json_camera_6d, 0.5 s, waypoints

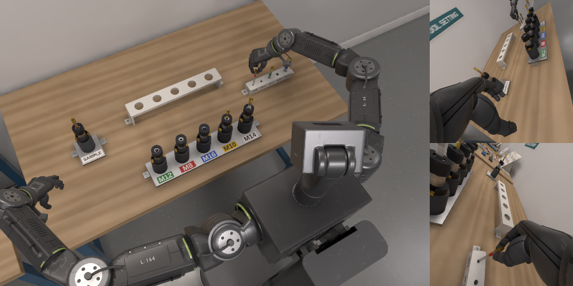R 159 -280 1458, -4 45 89, -100 -3 -4, 0, tips 12 31 105, 14 47 106, 5 37 57, -8 35 50, -18 34 46. L -477 158 1110, -5 45 89, -28 85 -45, 51, tips 13 -8 105, 20 -71 105, 5 -71 106, -8 -34 56, -18 -33 50. Base. Camera 1284, 5 -45 -89
{"right": {"position": [0.159, -0.280, 1.458], "rotation": [-0.008, 0.893, -0.451, -0.999, -0.027, -0.036], "gripper": 0.000, "thumb": [0.012, 0.031, 0.105], "index": [0.014, 0.047, 0.106], "middle": [0.005, 0.037, 0.057], "ring": [-0.008, 0.035, 0.050], "little": [-0.018, 0.034, 0.046]}, "left": {"position": [-0.477, 0.158, 1.110], "rotation": [0.959, 0.270, -0.087, -0.280, 0.850, -0.446], "gripper": 0.051, "thumb": [0.013, -0.008, 0.105], "index": [0.020, -0.071, 0.105], "middle": [0.005, -0.071, 0.106], "ring": [-0.008, -0.034, 0.056], "little": [-0.018, -0.033, 0.050]}, "base": [0.000, 0.000, 0.000]}

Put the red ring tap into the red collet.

{"right": {"position": [0.110, -0.272, 1.336], "rotation": [0.194, 0.877, -0.440, -0.980, 0.151, -0.130], "gripper": 0.000, "thumb": [0.014, 0.039, 0.102], "index": [0.015, 0.040, 0.103], "middle": [0.005, 0.037, 0.057], "ring": [-0.008, 0.035, 0.050], "little": [-0.018, 0.034, 0.045]}, "left": {"position": [-0.478, 0.158, 1.109], "rotation": [0.958, 0.273, -0.088, -0.283, 0.848, -0.448], "gripper": 0.052, "thumb": [0.013, -0.007, 0.105], "index": [0.020, -0.071, 0.105], "middle": [0.005, -0.072, 0.106], "ring": [-0.008, -0.034, 0.055], "little": [-0.018, -0.033, 0.049]}, "base": [-0.001, 0.000, 0.000]}
